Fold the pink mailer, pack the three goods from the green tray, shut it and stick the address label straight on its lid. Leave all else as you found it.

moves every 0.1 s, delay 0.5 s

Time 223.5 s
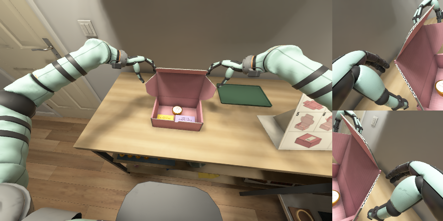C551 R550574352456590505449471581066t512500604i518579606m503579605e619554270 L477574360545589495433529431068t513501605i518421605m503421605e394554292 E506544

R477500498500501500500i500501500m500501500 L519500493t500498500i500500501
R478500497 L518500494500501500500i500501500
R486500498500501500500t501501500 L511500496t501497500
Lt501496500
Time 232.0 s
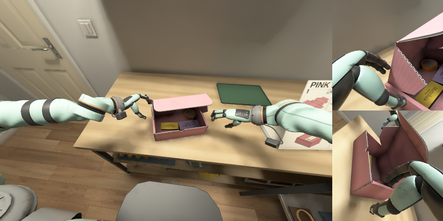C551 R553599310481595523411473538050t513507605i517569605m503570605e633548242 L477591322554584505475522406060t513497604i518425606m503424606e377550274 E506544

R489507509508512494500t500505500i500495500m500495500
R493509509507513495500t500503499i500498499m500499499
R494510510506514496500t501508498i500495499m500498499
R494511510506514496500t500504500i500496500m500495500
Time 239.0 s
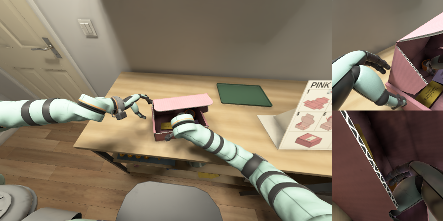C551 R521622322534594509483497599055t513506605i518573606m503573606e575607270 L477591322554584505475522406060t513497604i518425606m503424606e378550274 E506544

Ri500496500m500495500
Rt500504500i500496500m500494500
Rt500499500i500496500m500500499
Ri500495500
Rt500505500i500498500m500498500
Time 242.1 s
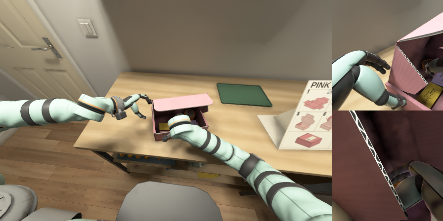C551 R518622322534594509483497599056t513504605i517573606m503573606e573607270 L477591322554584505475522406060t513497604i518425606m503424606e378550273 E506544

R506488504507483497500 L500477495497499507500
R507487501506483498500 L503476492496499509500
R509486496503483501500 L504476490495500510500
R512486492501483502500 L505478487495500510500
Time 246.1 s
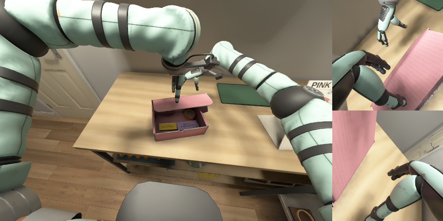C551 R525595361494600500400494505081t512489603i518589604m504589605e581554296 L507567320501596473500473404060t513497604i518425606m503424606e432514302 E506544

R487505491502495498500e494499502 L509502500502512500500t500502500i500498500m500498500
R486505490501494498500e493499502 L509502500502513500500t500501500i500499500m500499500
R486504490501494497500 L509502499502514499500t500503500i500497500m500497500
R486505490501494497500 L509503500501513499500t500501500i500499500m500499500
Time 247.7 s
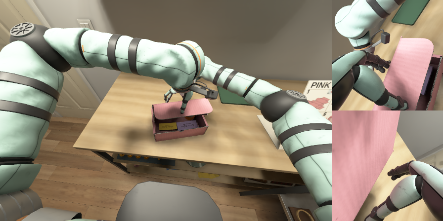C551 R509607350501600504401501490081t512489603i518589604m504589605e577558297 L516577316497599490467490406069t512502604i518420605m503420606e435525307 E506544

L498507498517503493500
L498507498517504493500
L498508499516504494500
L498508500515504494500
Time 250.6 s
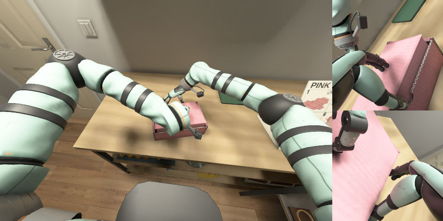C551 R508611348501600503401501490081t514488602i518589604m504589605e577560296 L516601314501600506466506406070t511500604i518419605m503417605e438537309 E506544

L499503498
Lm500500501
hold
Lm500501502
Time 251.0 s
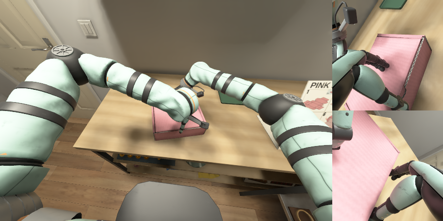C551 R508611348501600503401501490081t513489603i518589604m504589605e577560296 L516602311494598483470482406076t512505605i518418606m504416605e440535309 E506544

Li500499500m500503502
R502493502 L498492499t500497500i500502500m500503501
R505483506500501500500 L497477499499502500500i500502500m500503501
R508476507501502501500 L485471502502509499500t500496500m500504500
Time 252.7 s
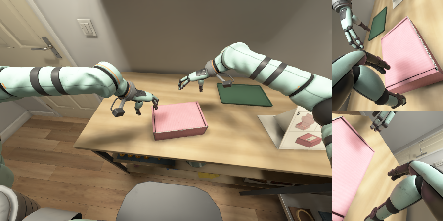C551 R527585349489598519401487509081t513489603i518589604m504589605e602550286 L475588319496600506411499455058t513495604i517424606m503426605e386537284 E506544

R500499499
hold
hold
hold
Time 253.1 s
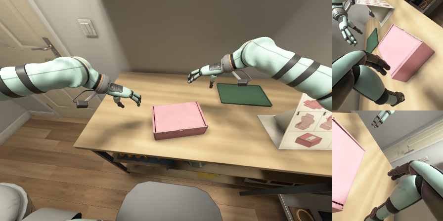C551 R535578348485596526403481516081t513489603i518589604m504589605e611548280 L460585323502599515401505484050t513490604i517426605m503429605e377536272 E506544

R501498498 L501498498
L501498497
hold
hold
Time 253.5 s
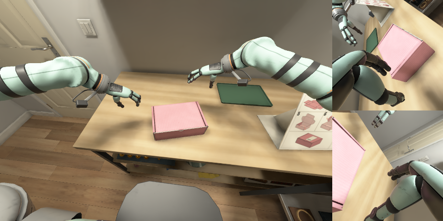C551 R535578348485596526403481516081t513489603i518589604m504589605e610548280 L460585323502599515401504484049t513491604i517430605m503430605e377536271 E506544

hold
R501498499
R503497502502501500500
R507496507505504500500 L501499499
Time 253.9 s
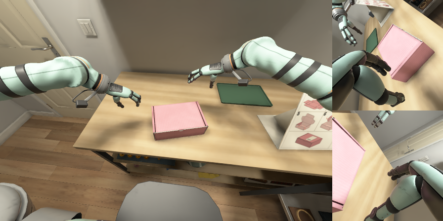C551 R535577348485596526403481516081t513489603i518589604m504589605e611548280 L460585322502599515401504484049t513491604i517430605m503430605e377536271 E506544

R513495512508506499500
R520492517511508498500
R526488522515510498500
R533484525518512497500e508507491
R540478527522513497500e510507488
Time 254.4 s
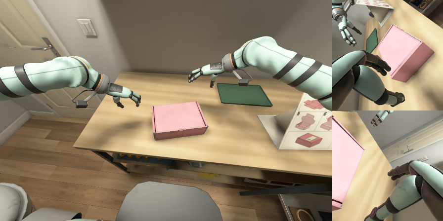C551 R536577349486595528403481517081t513489603i518589604m504589605e611548280 L460585322502599515401504484049t513491604i517430605m503430605e377536271 E506544

R546473527525514496500e512504486
R552467524528514494500
R555460519531513492500
R557454512533512490500
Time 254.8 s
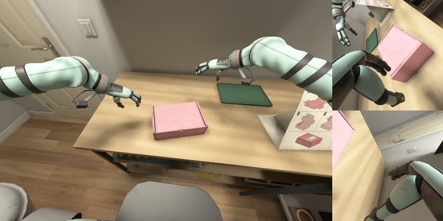C551 R546573359493588547406479526081t513489603i518589604m504589605e614547277 L460585322502599515401504484049t513491604i517430605m503430605e377536271 E506544

R556449503534510488500e514501477
R551445494534508484500e514499475
R544445486534505480500e513499475
R534448478532501476500e512499475
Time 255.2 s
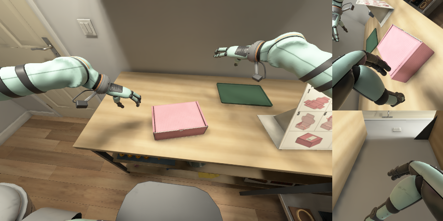C551 R567560372510564576410473535081t513489603i518589604m504589605e619549270 L460585322502599515401504484049t513491604i517430605m503430605e377536271 E506544

R523452472529498472500
R513461468525496468500
R505471466520494464500e507492476 Le501501502
R500483467514493462500e505491478
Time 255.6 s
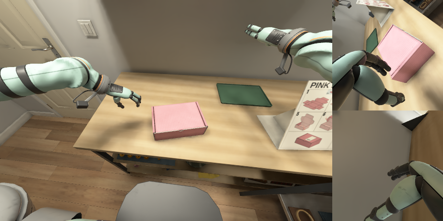C551 R591536374529515594409473533081t513489603i518589604m504589605e626549260 L460585323502599515401504484049t513491604i517430605m503430605e377536271 E506544

R498496470508494461500e505489479
R498506473503495461500e503488481
R501513477498496461500e502489481
R507517480494498462500e501487483
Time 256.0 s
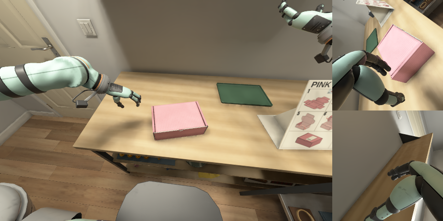C551 R600516362520464591403503522081t513489603i518589604m504589605e631546248 L460585322502599515401504484049t513491604i517430605m503430605e377536271 E506544

R513520481492501464500e500486485
R517520483491503467500e499487486
R520518485490505471500e498488490
R523514487490507474500e497486491
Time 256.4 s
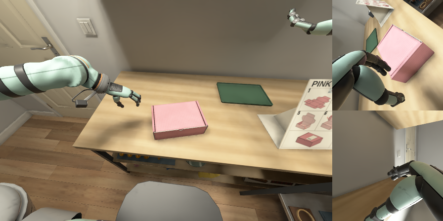C551 R598515349486453587419556517081t513489603i518589604m504589605e633540238 L460584322502599515401504484049t513491604i517430605m503430605e377536271 E506544

R523510488491507477500e497487493
R521506488492507481500e498491495
R519503489493507484500e499495496
R515501491495506488500e499496498
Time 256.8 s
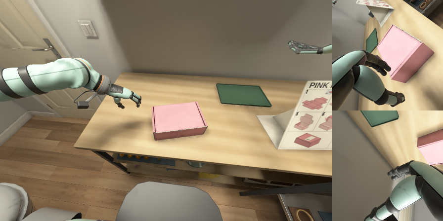C551 R604526343468476592458590509081t513489603i518589604m504589605e634535231 L460586323502599515401504484049t513491604i517430605m503430605e377537272 E506544

R509500494497504492500e499497499
R504500496e500500499
R501499497499501499500
hold
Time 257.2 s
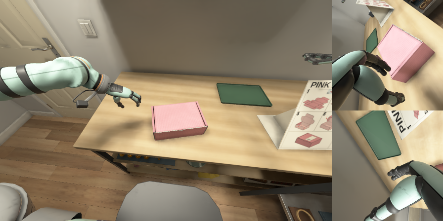C551 R615531338473497596490600500081t513489603i518589604m504589605e633529226 L460585323502599515401504484049t513491604i517430605m503430605e377536272 E506544

hold
hold
hold
hold
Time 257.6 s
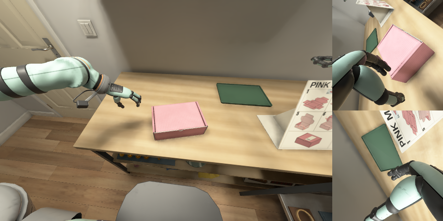C551 R619532337478503597501600497081t513489603i518589604m504589605e632528225 L460585323502599515401504484049t513491604i517430605m503430605e377536272 E506544

R499499498
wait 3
B500496500
B500487500
B500476500
B500466500
B500456500
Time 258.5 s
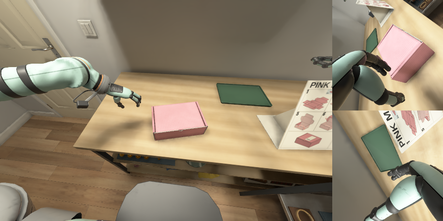C551 R618532337478504598501600496081t513489603i518589604m504589605e632528226 L460585323502599515401504484049t513491604i517430605m503430605e377536272 E506544

B500448500
B500442500
B500438500
B500436500
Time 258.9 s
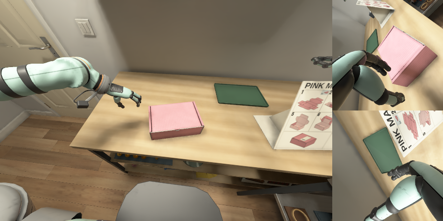C551 R619532337478504598501600496081t513489603i518589604m504589605e633528226 L461586323503599515401505484049t513492604i517430605m503430605e378536272 E506544

B500435500
B500437500
B500441500
B500447500
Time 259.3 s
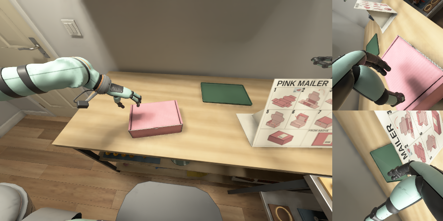C551 R619532337478504598501600496081t513489603i518589604m504589605e629528226 L460585323502599515401504484049t513492604i517430605m503430605e374536272 E506544

B500455500
B500465500
B500475500
B500486500
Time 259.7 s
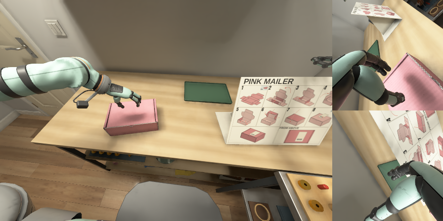C551 R618533337478504598500600496081t513489603i518589604m504589605e628528226 L460585323502599515401504484049t513492604i517430605m503430605e373536272 E506544

hold
hold
hold
hold
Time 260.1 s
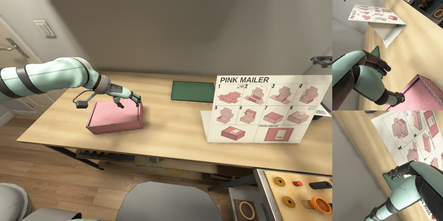C551 R618533337478504597500600496081t513489603i518589604m504589605e629528226 L459585323501599515401504484049t513492604i517430605m503430605e374536272 E506544

hold
hold
hold
hold
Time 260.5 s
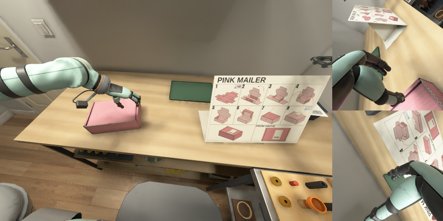C551 R618532337478504597501600496081t513489603i518589604m504589605e632528226 L460586323502599515401504484049t513492604i517430605m503430605e377536271 E506544

hold
E495499
E475494
E444485
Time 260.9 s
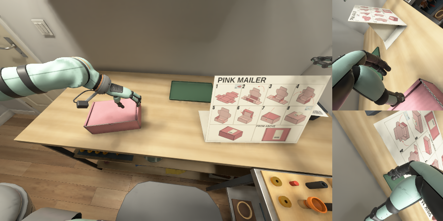C551 R618532337478504597501600496081t513489603i518589604m504589605e632528226 L460585323502599515401504484049t513492604i517430605m503430605e377536272 E506544

E410476
E383468
E366464
E361463
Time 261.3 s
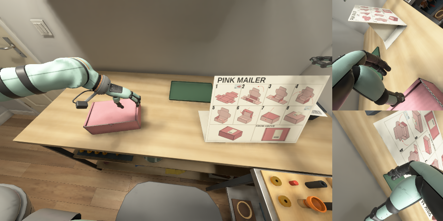C551 R617532338477504597501600496081t513489603i518589604m504589605e632528227 L459585322502599515402504483049t513492604i517430605m503430605e377536270 E506544

E370465
E391471
E423479
hold
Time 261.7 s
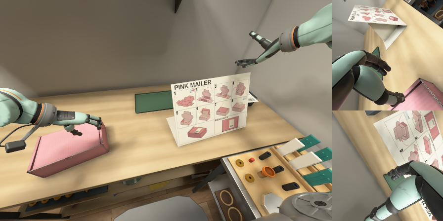C544 R566535373442504581502600497081t513489603i518589604m504589605e622531276 L426588298496599514416504447049t513492604i517430605m503430605e369539219 E483537

hold
hold
hold
hold
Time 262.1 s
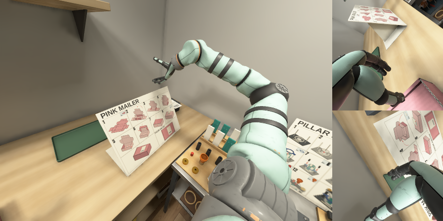C534 R481539384408504539504600498081t513489603i518589604m504589605e579535330 L399592247489599510455504411049t513492604i517430605m503430605e392543150 E452529

hold
hold
R520503513499504498500t500501500i500499500
R539507529498508497500t500506501i500496501m500498500e512448468 Le499501501
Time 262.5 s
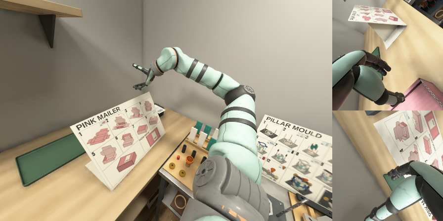C531 R465540381405504530504600499081t513489603i518589604m504589605e568536337 L398593237488599509464504407049t513492604i517430605m503430605e400544140 E446527

R548507533499510497500t500503501i500498501e507464473
R550506535499511497500t500506501i500497500m500495500
R545506535498510496500i500499499m500495500
R544511534498509495500t500504500i500499499m500495500
R541516530498509495500t500503500i500502499m500495500
R536521525497509496500t500505500i500500498m500495500
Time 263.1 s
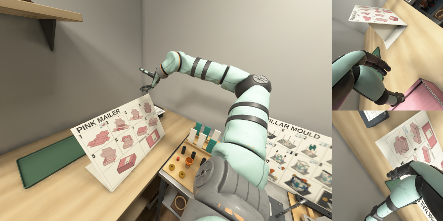C531 R475544391407507537506600497081t513492604i517584606m504589605e570524331 L397595237488599509464504407049t513492604i517430605m503430605e400544140 E446527

R529528520497509496500i500502499m500495500
R523535515498509495500t500503500i500504499m500499500
R518543510497508495500t500501500i500503499m500498500
R514549507497507496500t500504500i500495499m500495500
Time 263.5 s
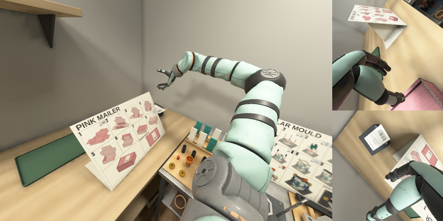C531 R495547406414513549511599493072t513497605i517579607m504583605e573520326 L398593237488599509464504407049t513492604i517430605m503430605e400545140 E446527

R511553504497507496500i500491499
R509554502497507496500t500504500i500490500m500495500
R507552501497506496500t500504500i500496500m500495500
R506547500497505497500t500504500i500495500m500495500
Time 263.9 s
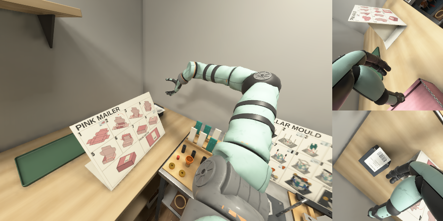C531 R507562416422520559516598487067t513502605i517583606m504578605e573522328 L398593237488599509464504407049t513492604i517430605m503430605e400545140 E446527

R504534499t500504500i501496500m500495500
R502521498t500504500i501496500m500495500
R501515498t500504500i500495500m500495500
R501514498t500504500i500495500m500495500
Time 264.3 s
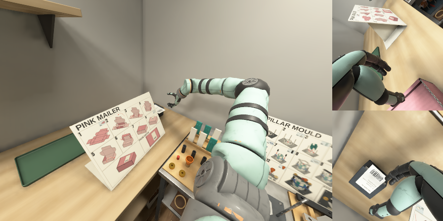C531 R512586419430528566520596481055t513505605i517573605m504573605e572528332 L398593237488599509464504407049t513492604i517430605m503430605e400545140 E446527

R501514499t500504500i500495500m500495500
R500514499t500504500i500495500m500495500
R500513499t500504500i500494500m500496500
R501513498t500505500i500496500
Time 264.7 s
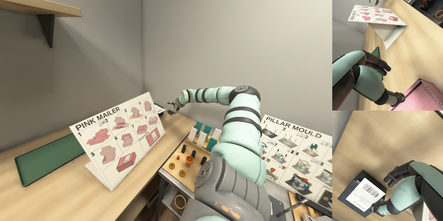C531 R513601419433530567521595478045t513510605i518568605m504567605e571536335 L398593237488599509464504407049t513492604i517430605m503430605e400545140 E446527

R501507498t500505500
Rt500504499i500497499m500499499
R501498499t501509498i500493498m500496499
Rt500501500i500501500m499500500
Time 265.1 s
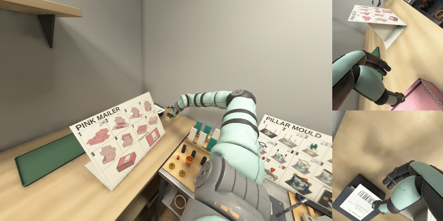C531 R513608419433530567521595478035t513514605i518562605m504561605e571540337 L398593237488599509464504407049t513492604i517430605m503430605e400545140 E446527

R499499500i500503501m500501501
R490504506500499500500i500504501m500502501
R480508512500498500500t500499500i500501500
R479507514500498500500i500499500m500499500
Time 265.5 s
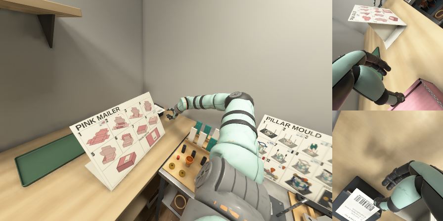C531 R513611419433530567521595478026t513520604i518557605m504558605e571542338 L398593237488599509464504407049t513492604i517430605m503430605e400545140 E446527

R483504513t500502500i500497500m500497500
R486501511t500505499m500498499
R489499509t500501500m500498500
R494498505t500505499i500497499m500498499
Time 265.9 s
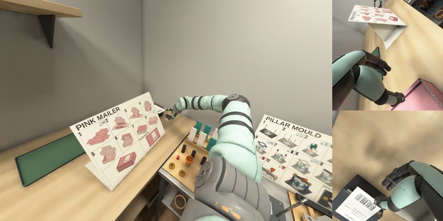C531 R510613421432531566522595478026t513521604i518559605m504559605e570545339 L398593237488599509464504407049t513492604i517430605m503430605e400545140 E446527

Rt501510497i500493498m500496499
R500498499t499500500i500499500m499500500
Rt500503500i500497500m500499500
Rt499498502i500499501m500497501
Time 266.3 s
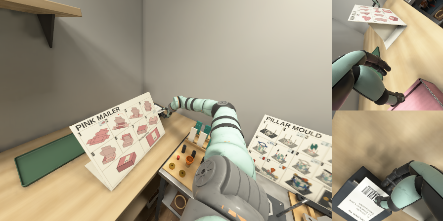C531 R502615427431531565522595478021t513523604i518556605m504556605e564555343 L398593237488599509464504407049t513492604i517430605m503430605e400544140 E446527

Rt500501502i500497501
Rt500502501i500497501m500496501
Rt500504500i500495500m500495500
Rt500506500i500494500m500495500
Ri500494500m500494500
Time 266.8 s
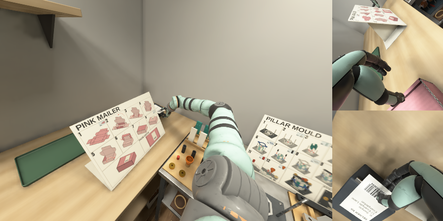C531 R501615428431531566522595479014t513527603i518552605m503554604e562557344 L398593237488599509464504407049t513492604i517430605m503430605e400544140 E446527

Rt500505500i500495500m500495500
R501497498t500504499i500496499m500498500
R502490497t501511496i499492497m500497498
R504482496t502518492i498488495m500495497
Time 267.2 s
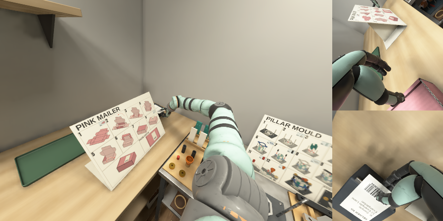C531 R501615428431531566522595479008t513529605i518548606m503550606e562557344 L398593237488599509464504407049t513492604i517430605m503430605e400545140 E446527

R506478493t502520490i498486493m500494496
R508475491t502519491i499485493m501493496
R510472489
R511473488i498486494
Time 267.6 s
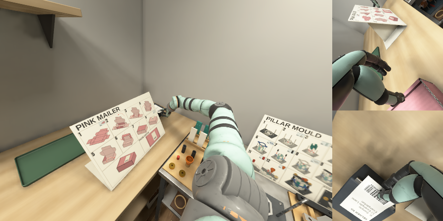C531 R501615428431531566522595479000t513533605i518544606m503544606e562557344 L398593237488599509464504407049t513492604i517430605m503430605e400544140 E446527

R507482491
hold
R501498499
hold
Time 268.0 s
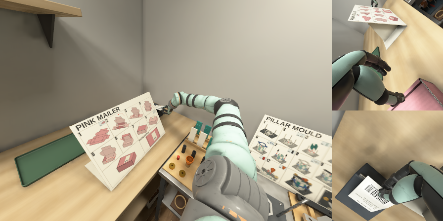C531 R504607426431531566522595479000t513536604i518542605m503544605e565550342 L398593237488599509464504407049t513492604i517430605m503430605e400544140 E446527

R501494499500499500500
R499472499501498501500
R497450499502497502500
R496440498503496502500
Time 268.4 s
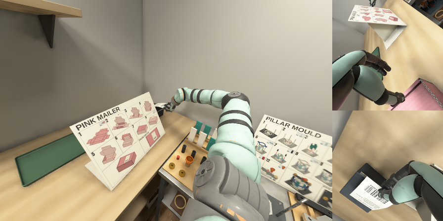C531 R506600423431531566522595479000t513535604i518542606m504544605e568543339 L398593237488599509464504407049t513492604i517430605m503430605e400545140 E446527

R496440497503496503500
R494442496502496503500
R491445495502496503500
R486452491502496502500
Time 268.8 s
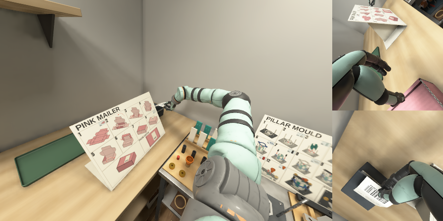C531 R506595423430530565522595479000t513535604i518542606m504544605e569541338 L398593237488599509464504407049t513492604i517430605m503430605e400544139 E446527

R481459485502496502500
R475466479501495502500
R469472473501495501500
R464479468501495501500
